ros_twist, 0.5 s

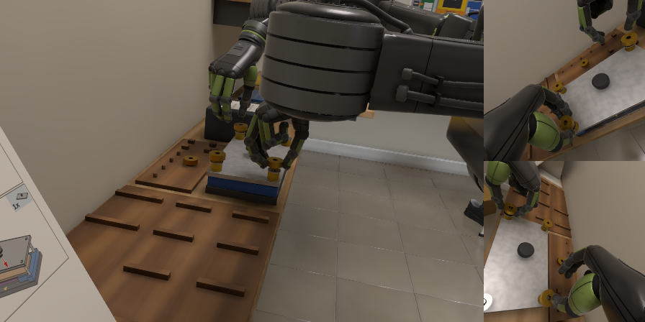R 497 -129 100, 0 0 -100, 47 88 0, 35, tips 15 22 124, 23 72 126, 7 72 126, -10 40 66, -21 39 59. L 388 36 78, 0 0 -100, -100 -7 0, 20, tips 14 -29 124, 24 -63 125, 6 -65 126, -11 -42 56, -22 -42 51. Base. Camera 330 717 327, 15 -92 -35, -98 -20 10

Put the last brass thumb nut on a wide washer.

right_twist: {linear: {x: 0.106, y: 0.148, z: -0.084}, angular: {x: 0.00, y: 0.00, z: -1.03}}
right_gripper: {position: 0.035}
right_thumb: {thumb_x: 0.000, thumb_y: 0.000, thumb_z: 0.000}
right_index: {index_x: 0.000, index_y: 0.000, index_z: 0.000}
right_middle: {middle_x: 0.000, middle_y: 0.000, middle_z: 0.000}
right_ring: {ring_x: 0.000, ring_y: 0.000, ring_z: 0.000}
right_little: {little_x: 0.000, little_y: 0.000, little_z: 0.000}
left_twist: {linear: {x: 0.001, y: 0.001, z: 0.001}, angular: {x: 0.00, y: 0.00, z: 0.00}}
left_gripper: {position: 0.005}
left_thumb: {thumb_x: 0.000, thumb_y: 0.000, thumb_z: 0.000}
left_index: {index_x: 0.000, index_y: 0.000, index_z: 0.000}
left_middle: {middle_x: 0.000, middle_y: 0.000, middle_z: 0.000}
left_ring: {ring_x: 0.000, ring_y: 0.000, ring_z: 0.000}
left_little: {little_x: 0.000, little_y: 0.000, little_z: 0.000}
cmd_vel: {linear: {x: 0.000, y: 0.000}, angular: {z: 0.000}}
